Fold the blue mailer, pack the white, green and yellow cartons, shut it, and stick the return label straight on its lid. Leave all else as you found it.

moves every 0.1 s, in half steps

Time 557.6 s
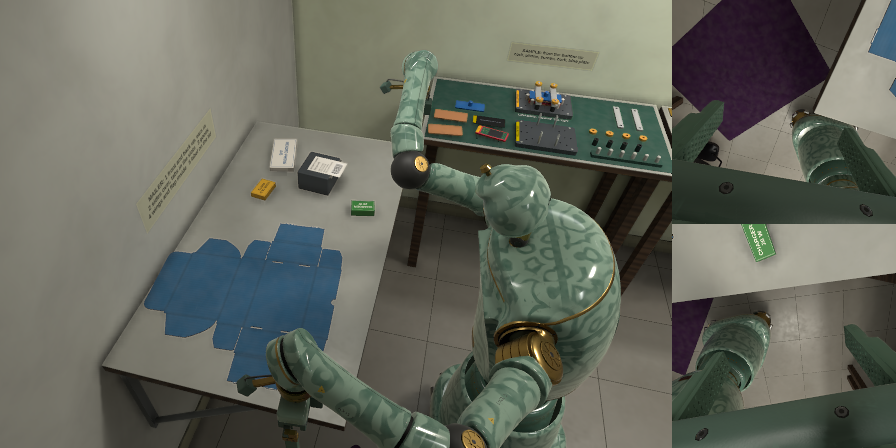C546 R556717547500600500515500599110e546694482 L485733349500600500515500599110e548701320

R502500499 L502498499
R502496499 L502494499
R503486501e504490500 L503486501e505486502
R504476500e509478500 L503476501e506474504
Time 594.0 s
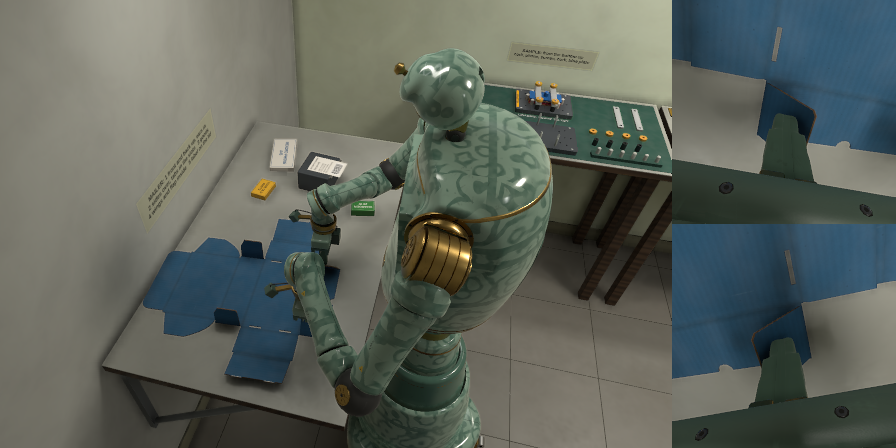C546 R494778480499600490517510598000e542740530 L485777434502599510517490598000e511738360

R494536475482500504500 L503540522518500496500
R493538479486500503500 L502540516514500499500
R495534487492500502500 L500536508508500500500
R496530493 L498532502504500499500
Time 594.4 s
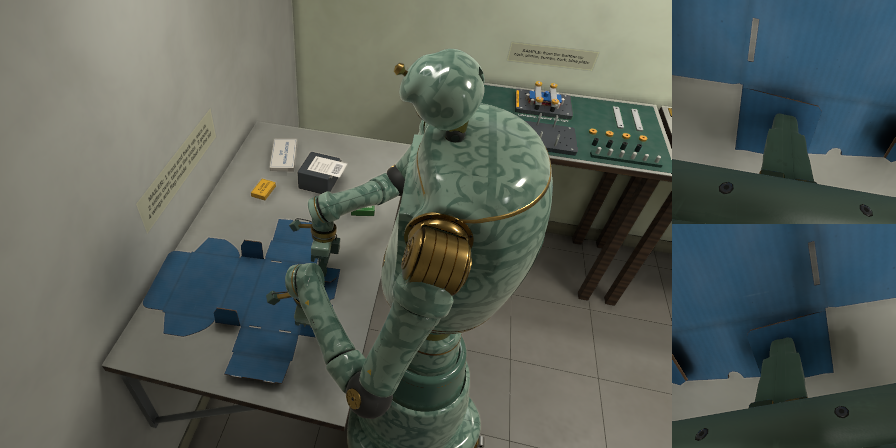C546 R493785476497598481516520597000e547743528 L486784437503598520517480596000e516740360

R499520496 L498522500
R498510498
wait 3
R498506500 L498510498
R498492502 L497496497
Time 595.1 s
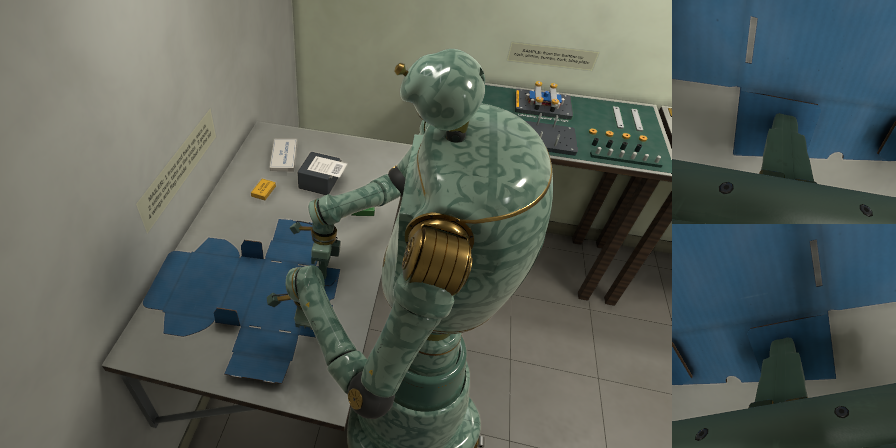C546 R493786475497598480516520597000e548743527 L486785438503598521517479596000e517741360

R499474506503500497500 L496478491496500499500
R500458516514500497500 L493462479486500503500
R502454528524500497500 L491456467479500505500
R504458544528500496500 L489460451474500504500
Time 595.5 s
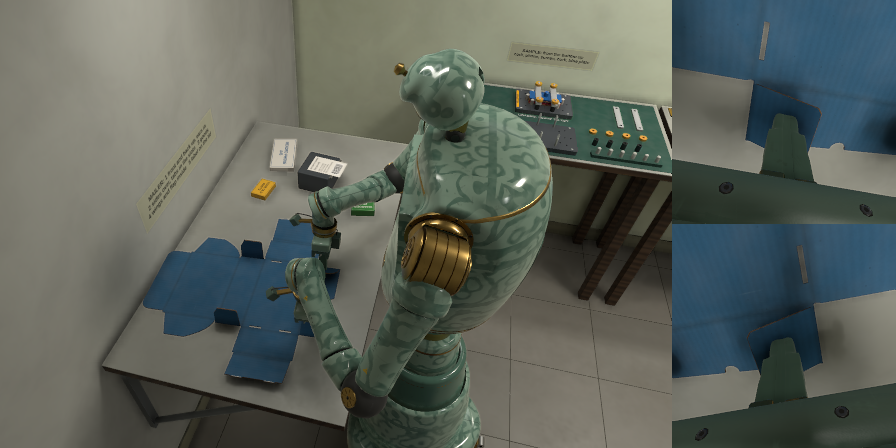C546 R494779479498599489516511598000e544741529 L485778434501599512517487598000e512739360

R502460555526496496540 L487462441477496499540
R491446553515478501540e478452577 L489454443501472475540e468468468
R475434543501456506540e482450576 L491442453524448454540e484464448
R452450507494436510520e489476533 L493456471532444450540
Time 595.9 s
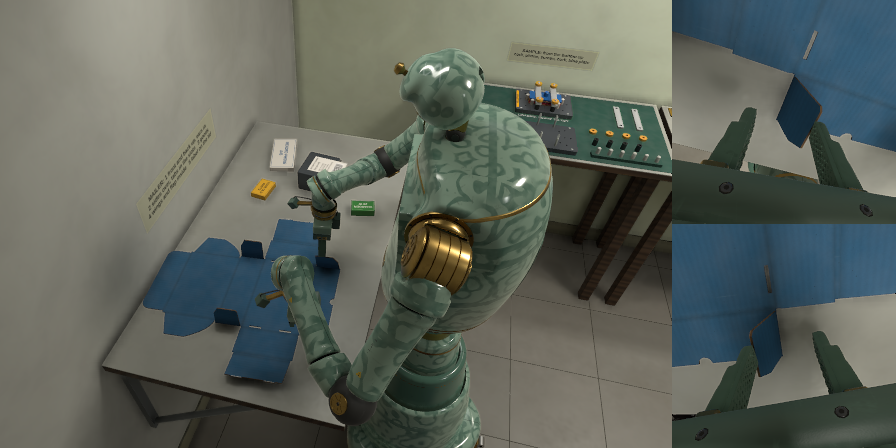C546 R492767490497600499501502600055e536733539 L484767424514598513498487599053e507732352

R434480470490426512500e494508483 L498482490528454459537
R425496449489420513500e493518459 L502496502526458461500
R422500446489420515500e490514457 L503498503528456459500
R426502443489422515500e486510458 L501498506531452456500
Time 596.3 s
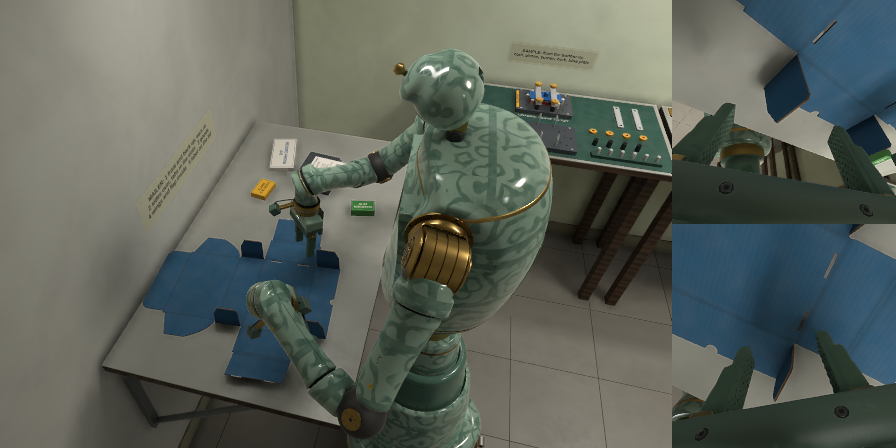C546 R480764483493599489454506589060e531734530 L484764423531588536466475591090e512732346

R431510438491424514540e485508458 L502500508533448454500
R436528426491426514540 L504500507535446453500
R441544413489426515520 L504498507533446454500
R450554405489430515500 L504498507533448454500e577522507
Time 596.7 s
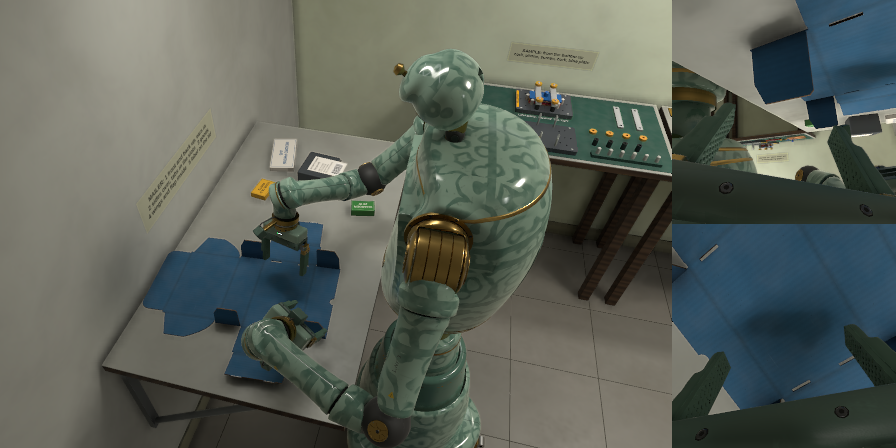C546 R466769467494597476411505545110e524734517 L485762425536560571423476559090e524735344

R457556407491438514500 L504500509533448454500e586524516
R472540439494460510500 L504500509535446453500e593524520
R486518474 L502500508531450456500e589520523
L501502504520468471500
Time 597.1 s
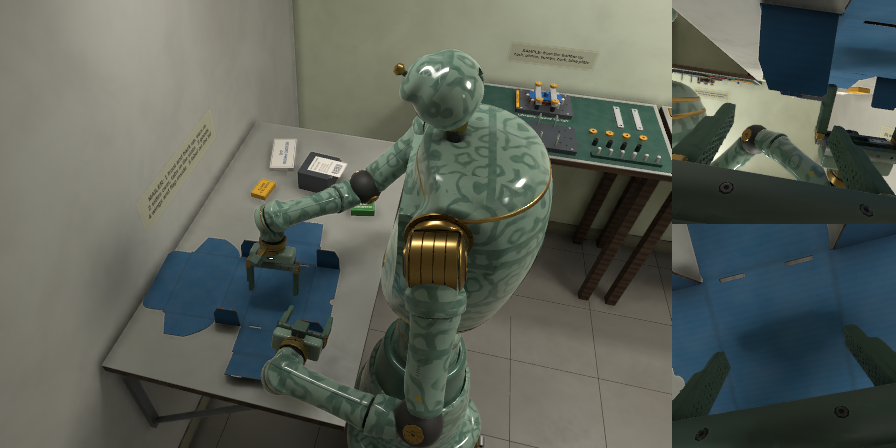C546 R460776455496595470401501516110e520732508 L486761427520530593403495522090e540739347

hold
hold
hold
R496506499
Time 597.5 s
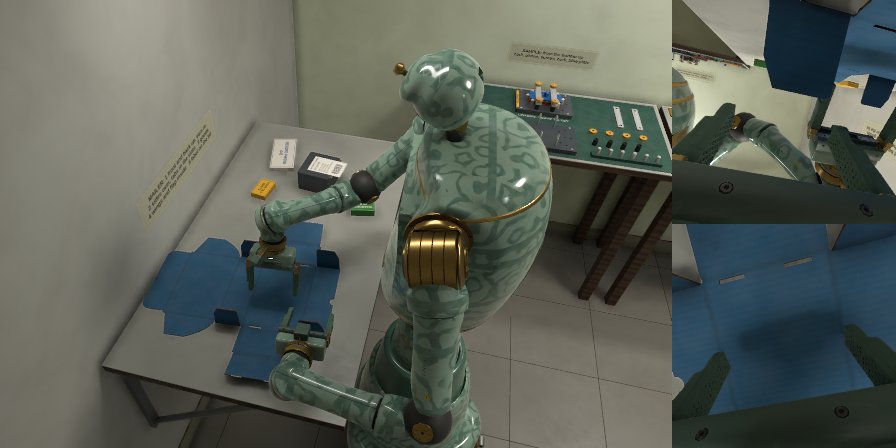C546 R460776455496595470401501517110e520733508 L486761427516526595401499517090e543739347

L498504498500500500500
L498504498
hold
hold
R492522475 L493534514
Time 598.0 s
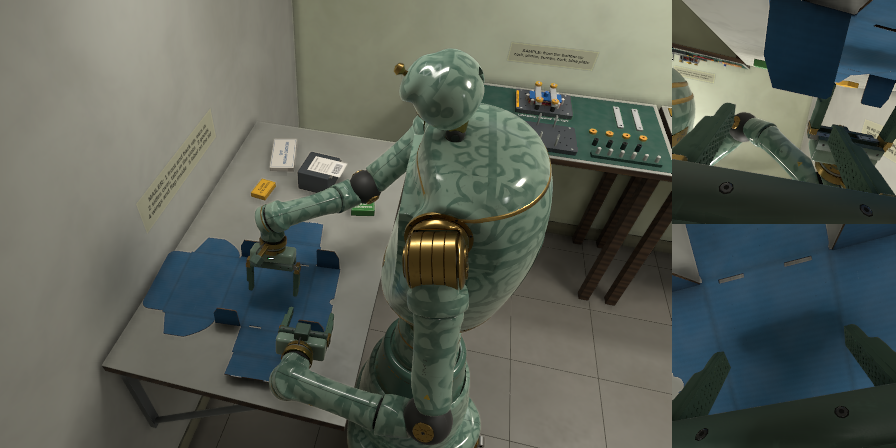C546 R460776455496595470401501517110e520733508 L487761427516526595401499517090e543739347

R487540452 L485562526
R485548444 L482574522e499526551
R486546456 L485568507500498500500
R490544472 L492546502
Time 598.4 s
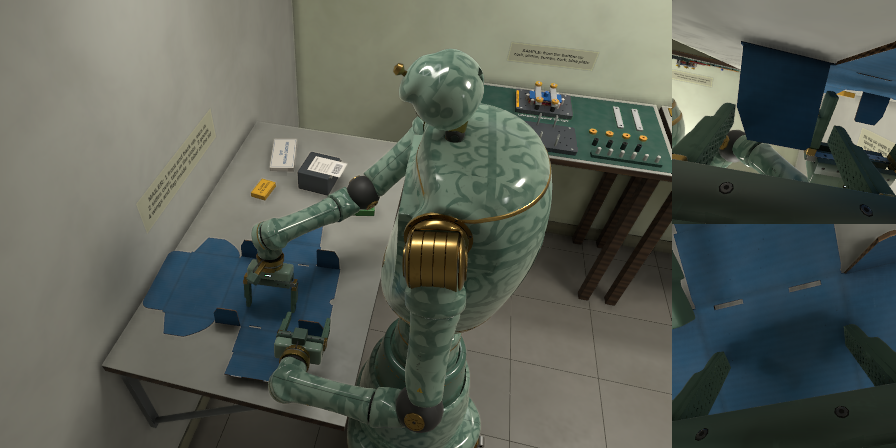C546 R459783447496595470401501517110e518731500 L484772431516525595401499517090e540743355

R493540487 L494518499
R493528495 L485496499
L473484500
R496520499 L464478502
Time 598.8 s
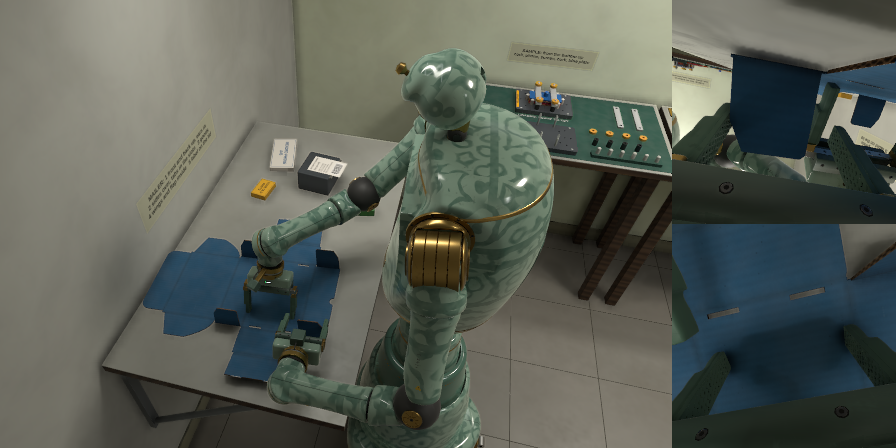C546 R458788444495595470401500517109e518731498 L482774432516525595401499517090e538743356

L458476503
L456480504500500500500
L452484505
L450490505
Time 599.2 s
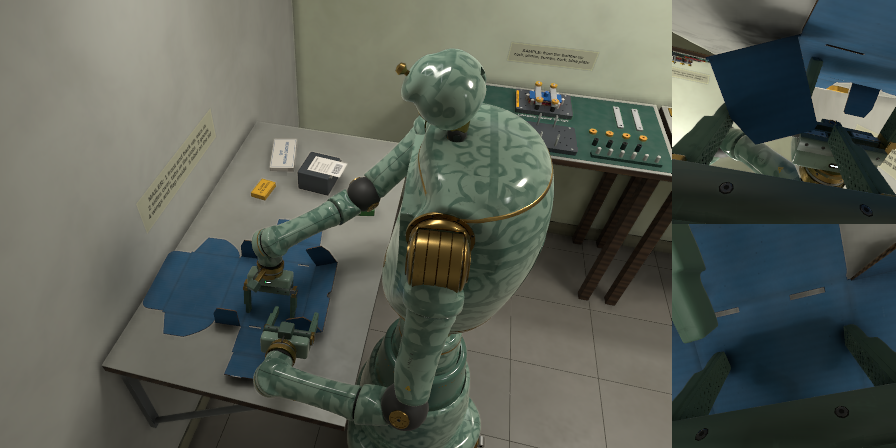C546 R458788444495595470401500517109e518731498 L476768433517525595401500517090e531742355

L448494506e476504520
L448500506
L448506506
L450512505
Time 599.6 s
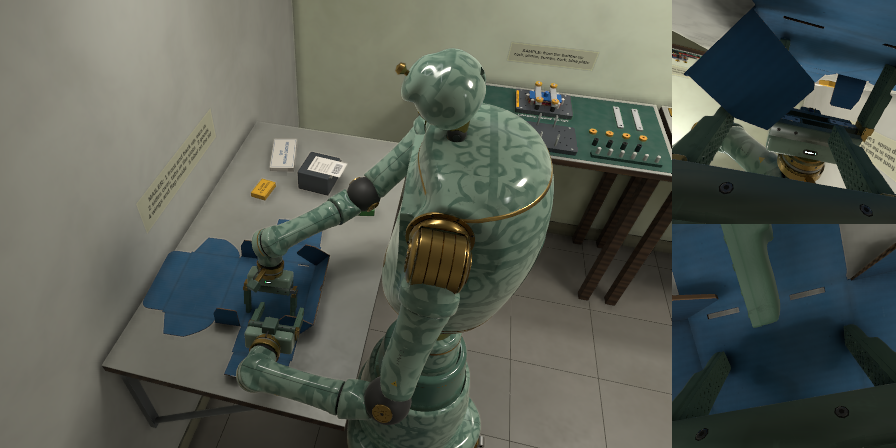C546 R458788444495595470401500517109e518731498 L467766435517525595401500517090e523742358

L450516505
L452522505
R496514499 L456526506
R496480499 L472520502
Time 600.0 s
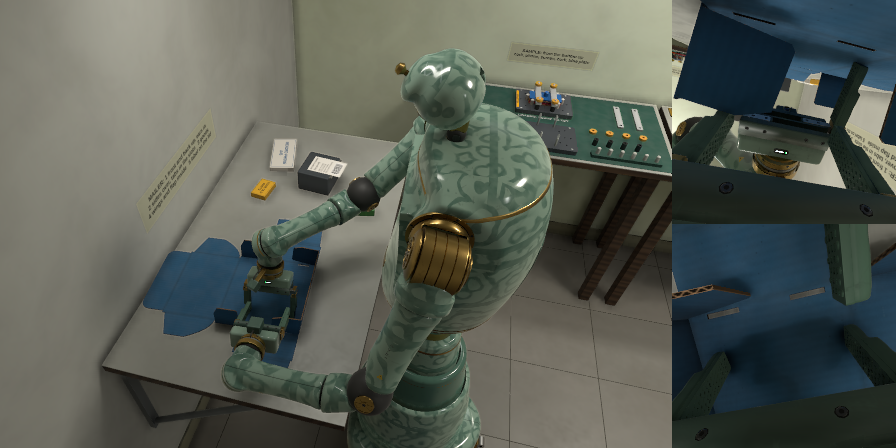C546 R458788444495595470401500517109e518731498 L458768436516525595401500517090e515741363

R496440499
R498410498
R505410497 L498508498
R517422494
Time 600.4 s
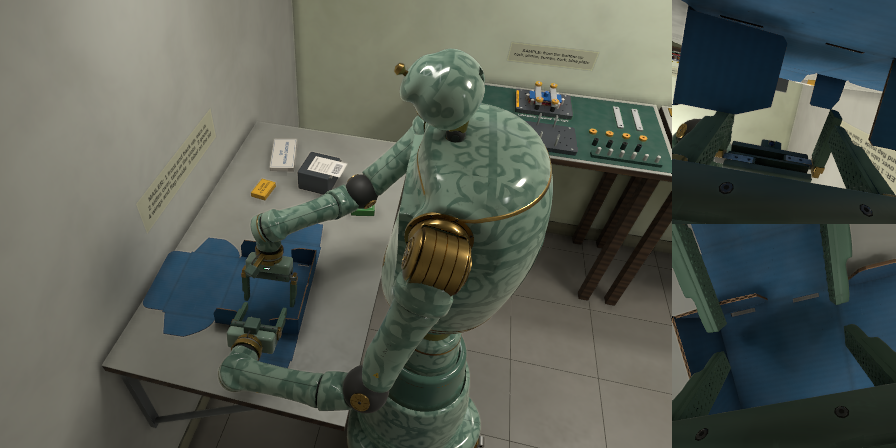C546 R459772444495595470401500517110e517730500 L457768436516525595401500517090e514741363

R527440492
R539466489
R545496490
R531538493
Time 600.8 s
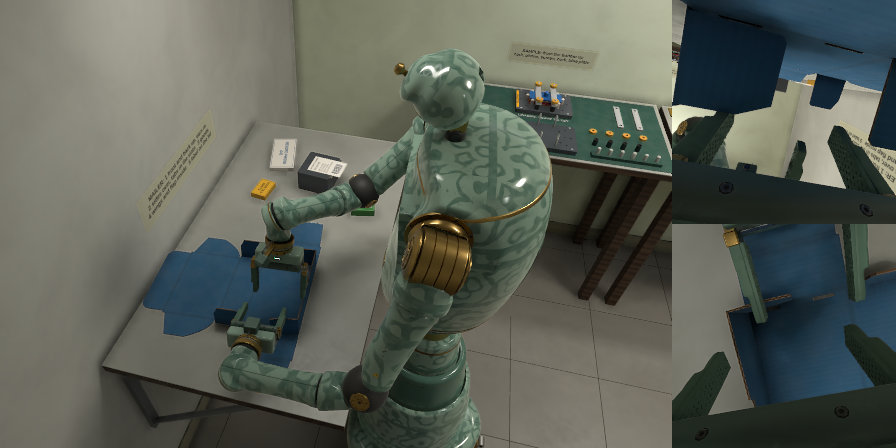C546 R467763443495595470401500517110e519732502 L457768436516525595401500517090e514741363

R509570496
R493588497
R485586499
R485578499
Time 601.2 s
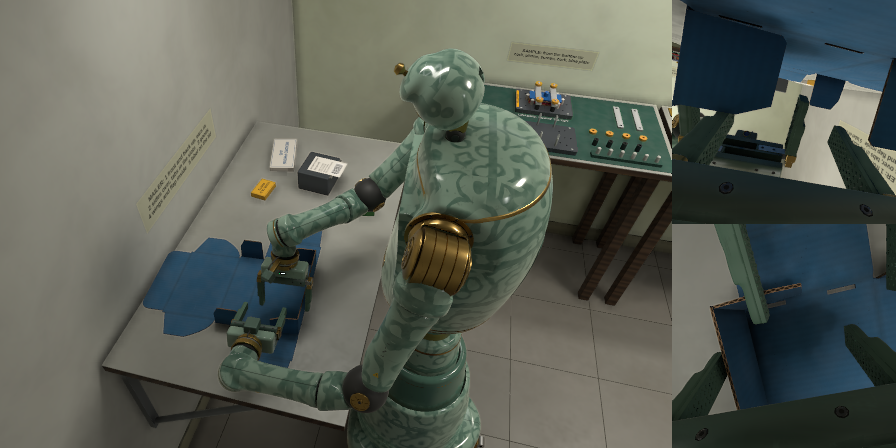C546 R468778443496595470401501517110e523735502 L457768436516525595401500517090e514741363

R488566501
R492552500
R493536497
R495520497
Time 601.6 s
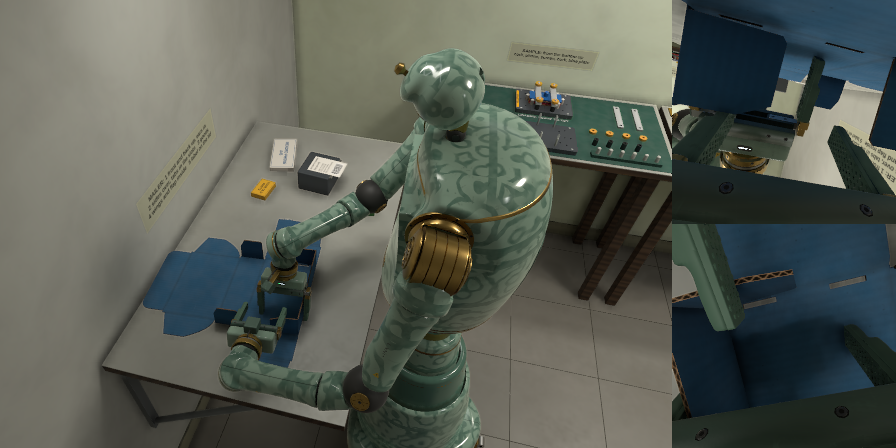C546 R467788443495595470401500517109e524736501 L457768436516525595401500517090e514741363

R495520497502500498488
hold
hold
hold
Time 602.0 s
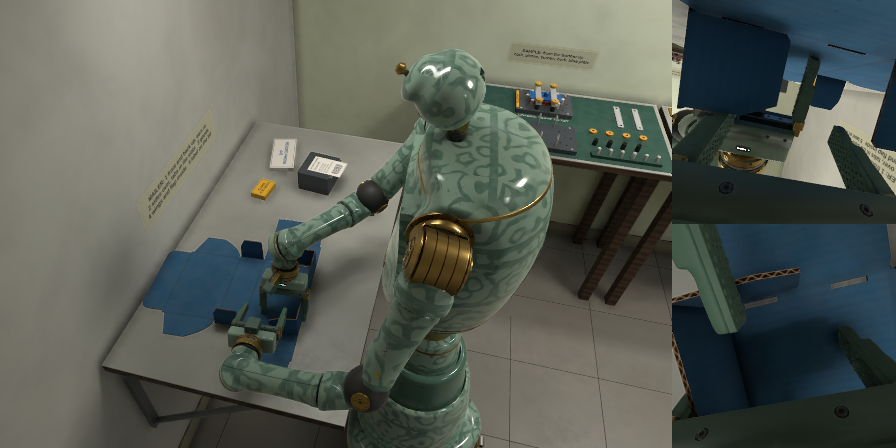C546 R467788443494595471401499517099e524736501 L457769436516525595401500517089e514741363

hold
hold
L494488493
L488468490500500500520
L462466496e486494501
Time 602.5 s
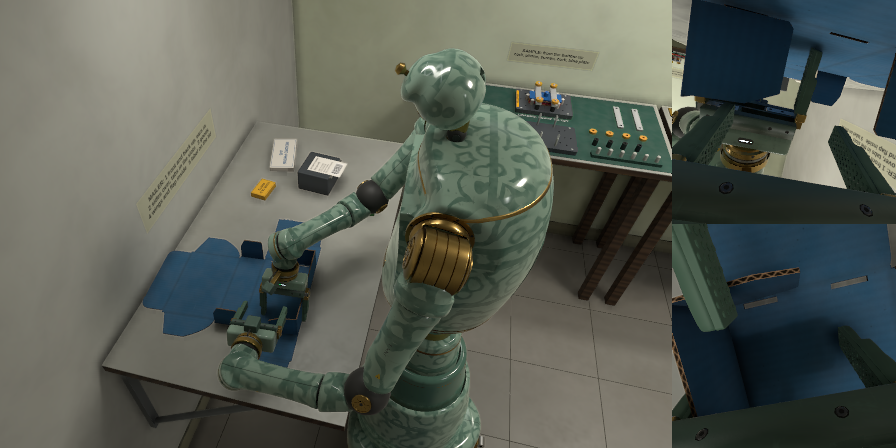C546 R467788443494595471401499517099e524736501 L457765435516526595401499517105e514740361

L432480507e457490526
L409494514e432480544
L399504515e421470551
L410514510e431468550
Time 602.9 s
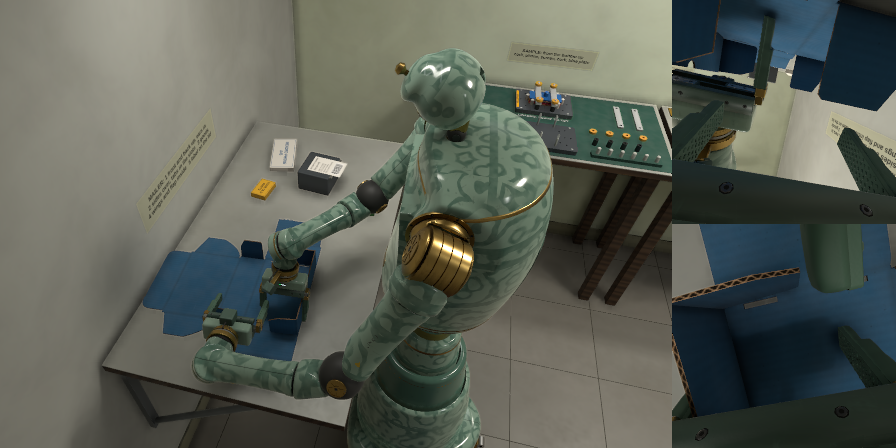C546 R467788443494595471401499517099e524736501 L444761438516525595401499517110e499735369

L430528508
L458550503498498500500
L481570498
L500574498
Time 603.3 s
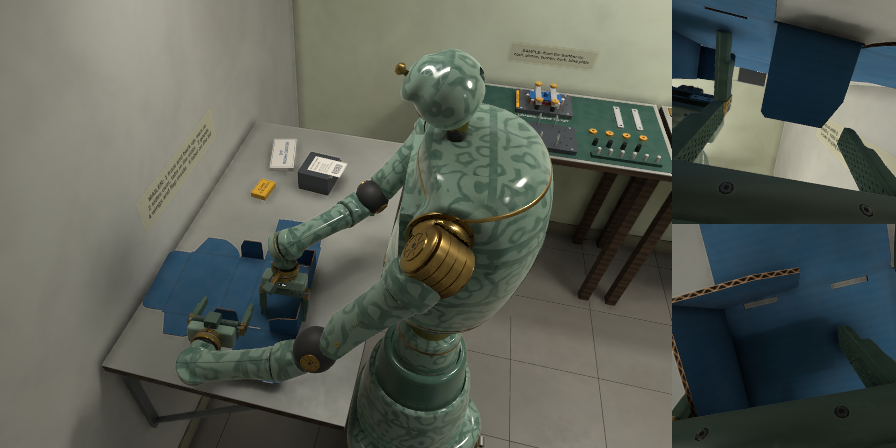C546 R467788443494595471401499517099e524736501 L433769439516525596401499517110e488728378

L508562500
L516530498498500498500
L519498494
L525480492
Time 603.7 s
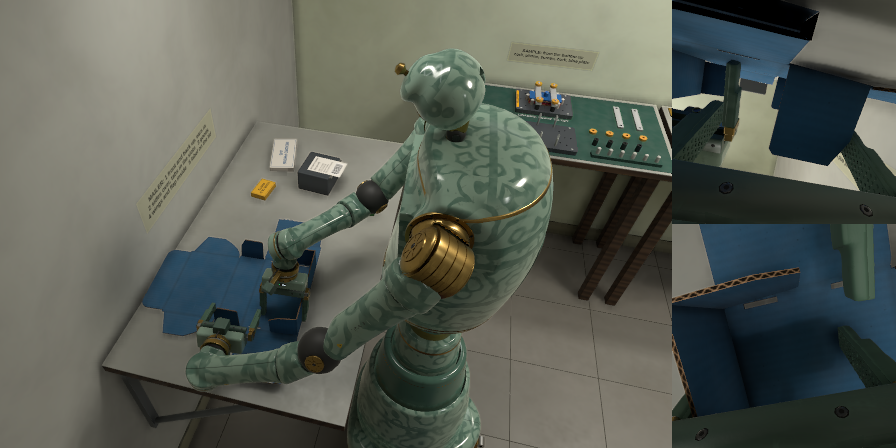C546 R467788443494595471401499517099e524736501 L438773440515526595401499516110e492731377

L531478493
L535482492
L539486491502502498490
L541490491
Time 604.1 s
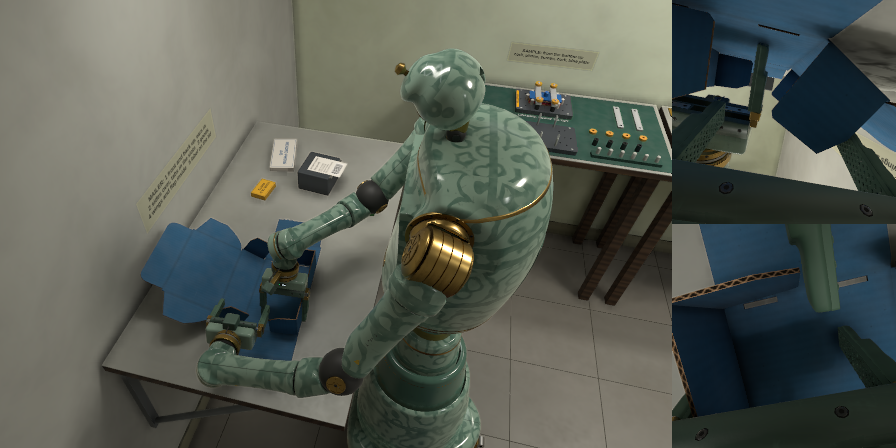C546 R467788443494595471401499517099e524736501 L445767438515526596401498516100e503737369

L545498490501502496489
L543506490
L543512490499502496500
L543518490
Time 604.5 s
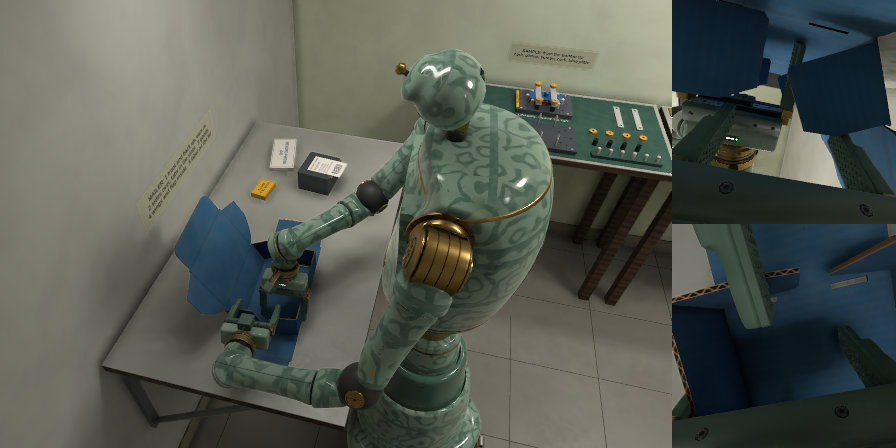C546 R467788443494595471401499517099e524736501 L453766437515525596401498516090e512740364

L537522490
L523520493
hold
hold
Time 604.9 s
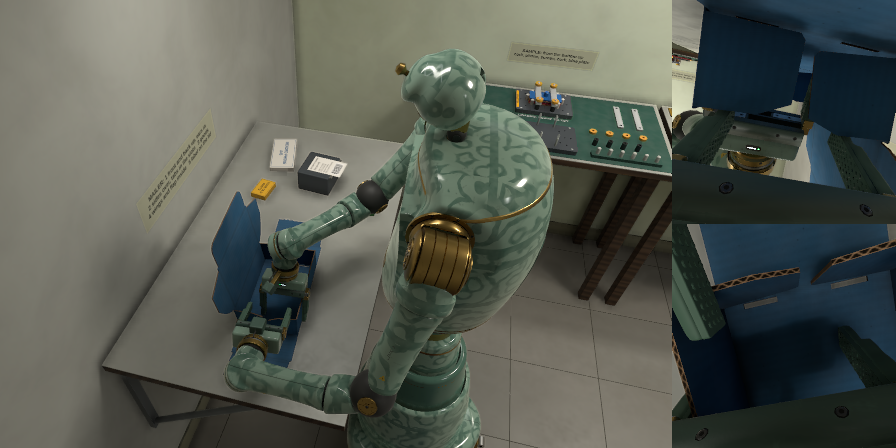C546 R467788443494595471401499517099e524736501 L460768436515525596401498516089e517741361

hold
hold
R496512499499500496511
R498500498
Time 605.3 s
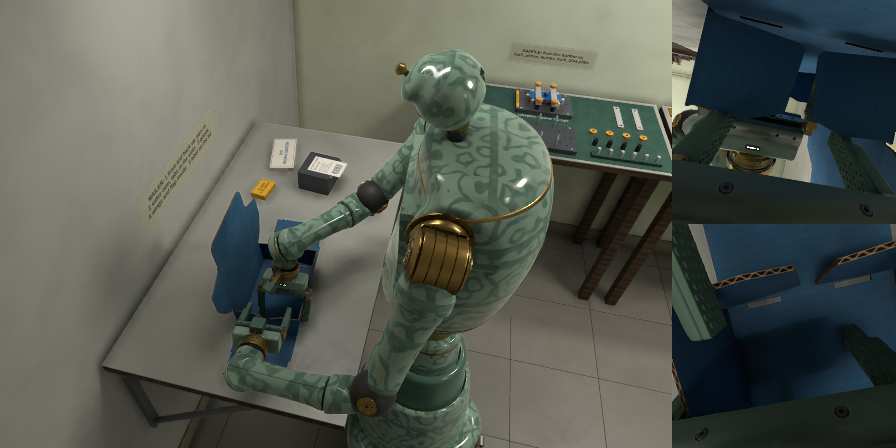C546 R468788443494595471401499517109e524736501 L460768436515525596401498516090e517741361

R500464500
R502422500e506504519
R501400506
R500400520500504498460
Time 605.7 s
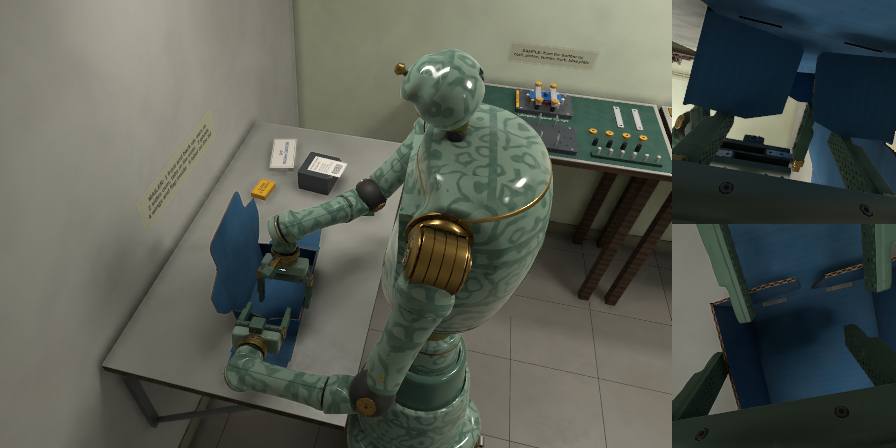C546 R469774443495595470401500517110e523735502 L460768436515525596401498516090e517741361

R499430551498524502460
R501460578497546505460
R500484584495562507477
R496496575494568510500e574534557
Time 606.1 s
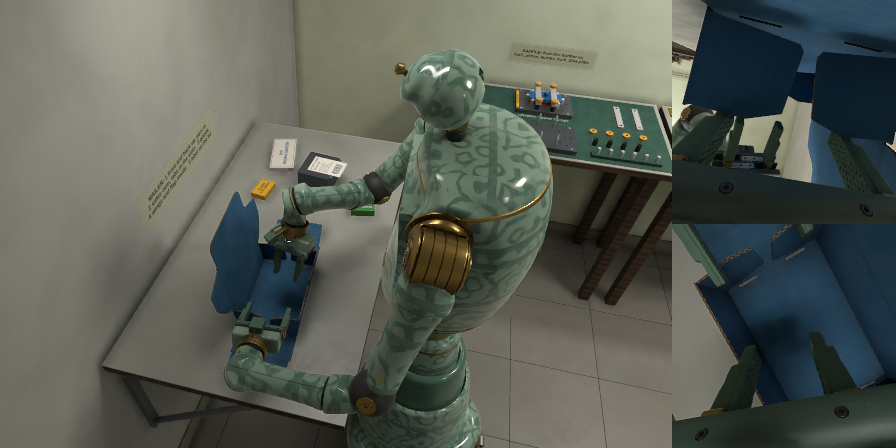C546 R470763459480594472413496549048e528738513 L460767436515525596401499516090e517741361

R493502567494572510500
R493506567494576510500
R491506568494574510500
R490506566492576510500
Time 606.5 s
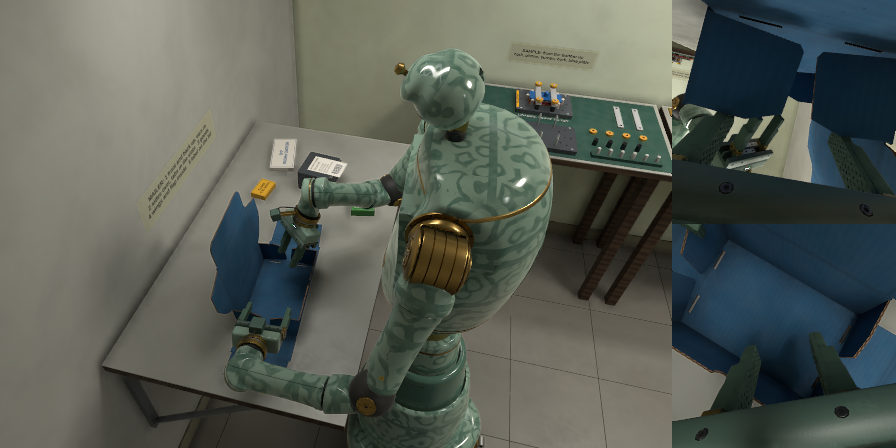C546 R469763473461590483450495587048e540743517 L460768436515525596401499516090e517741361

R490506566494576512500
R490506566494576512500
R490506566494574510500
R491512561494570510500
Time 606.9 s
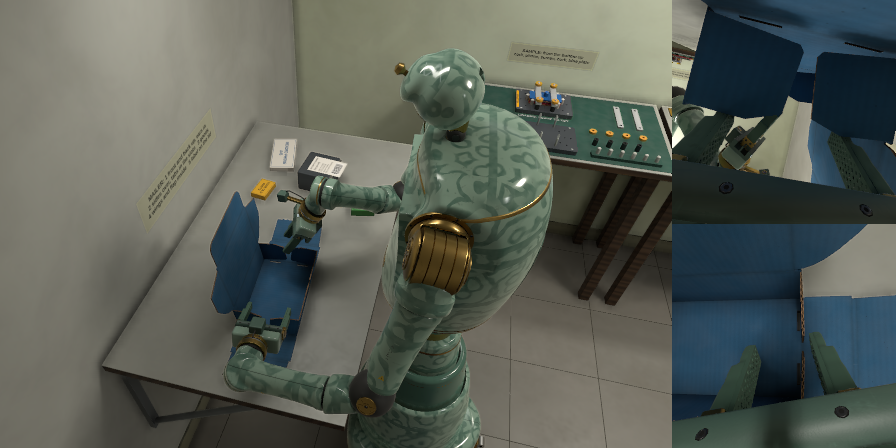C546 R468763487450586504503498600048e549746514 L460768436515525596401499516089e517741361

R488532540497546507500
R487556517
R487570507
R490568502
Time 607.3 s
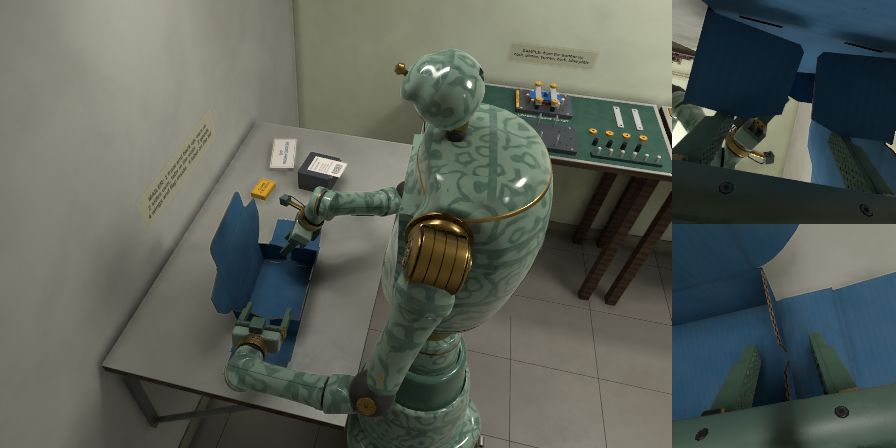C546 R466774492449585510517498599048e553747515 L460768436515525596401499516089e517741361

R489568498
R491562496500500500460
R493542495500500500460e515498529
R497518495500500500473
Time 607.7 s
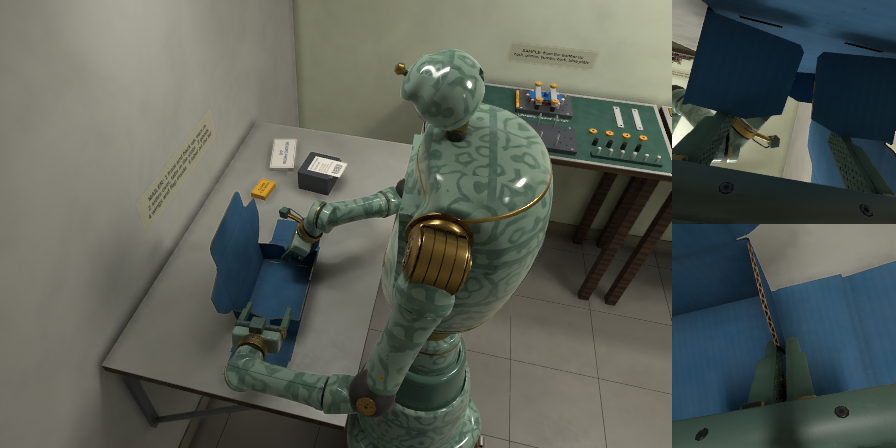C546 R465784491448585510517498599006e553747517 L460768436515525596401499516089e517741361

hold
hold
hold
hold
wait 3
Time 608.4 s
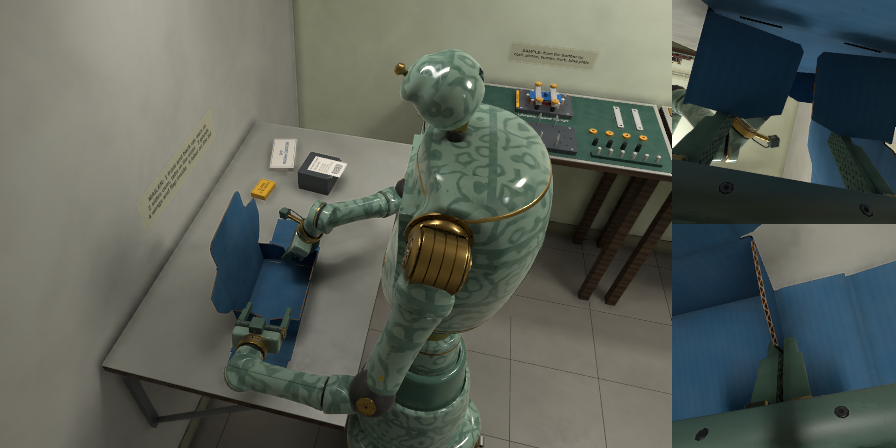C546 R465784491448585510517498599002e553747518 L460767436516525596401499516090e517741361

L496496491498502500500
L494482481495506505460e507498486
R498504500500500498500 L488478454484516522460e491484469
L482486428474528539460e476470456
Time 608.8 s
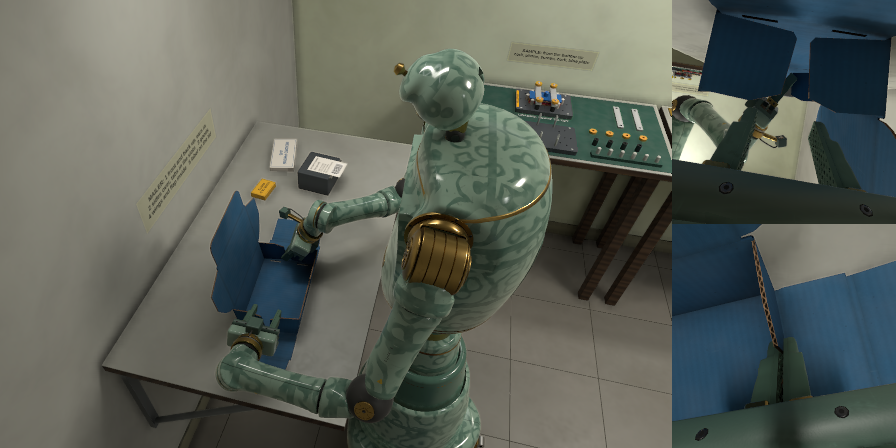C546 R465783491449585510517499599002e553747518 L458764429519534592404489524040e516739358

L477500425468536550460e469468462
R495504497500500500500 L473514436467540553460e472474476
L473520445465540555500e478480482
L473522445464542557500e487486487
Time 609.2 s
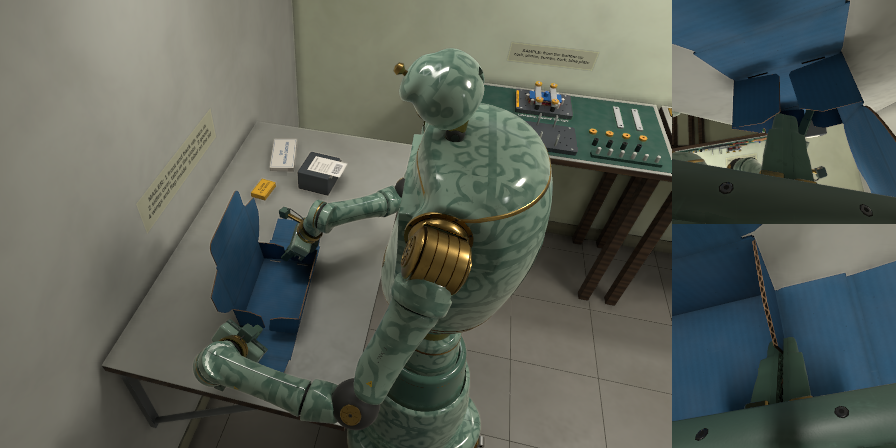C546 R465783491448585510516499599002e553747518 L454765417523564573424464555000e508733351

R498504498 L473522445464542557500
L471522445464542557500
L474522446464540557500
L474524446464540557500
